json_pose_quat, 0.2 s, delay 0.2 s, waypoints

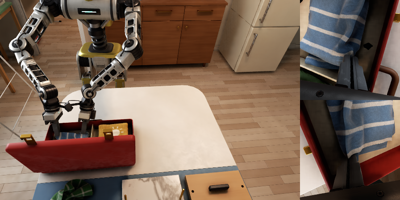R 599 -116 38, 40 6 -91, 91 10 40, 2. L 584 9 39, 41 -18 -89, -91 -10 -40, 2. Base. Camera 1200 312 841, -73 2 -68, 0 100 3
{"right": {"position": [0.599, -0.116, 0.038], "rotation": [0.132, 0.651, 0.731, 0.159], "gripper": 0.002}, "left": {"position": [0.584, 0.009, 0.039], "rotation": [0.079, -0.709, 0.667, -0.216], "gripper": 0.002}, "base": [0.000, 0.000, 0.000]}

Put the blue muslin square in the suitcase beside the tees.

{"right": {"position": [0.597, -0.117, 0.035], "rotation": [0.130, 0.651, 0.731, 0.158], "gripper": 0.003}, "left": {"position": [0.582, 0.009, 0.036], "rotation": [0.078, -0.709, 0.667, -0.215], "gripper": 0.004}}
